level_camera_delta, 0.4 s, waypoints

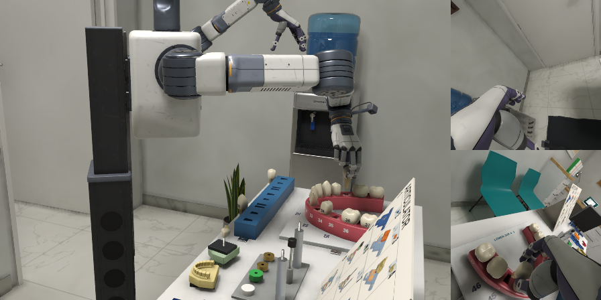R 368 406 1243, 1 100 1, 7 1 -100, 28, tips 15 24 124, 24 66 126, 7 67 125, -10 41 58, -22 41 52. L 233 80 1696, 0 100 0, -98 0 -21, 96, tips 15 12 123, 21 -106 124, 4 -106 125, -13 -107 122, -28 -104 102. Base. Camera 534, 1 27 96, 100 -2 0

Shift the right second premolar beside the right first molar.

R501504506500507500485t501508498i499495499m500497499r500500500l500500500 L500499498500500500500 B500500500
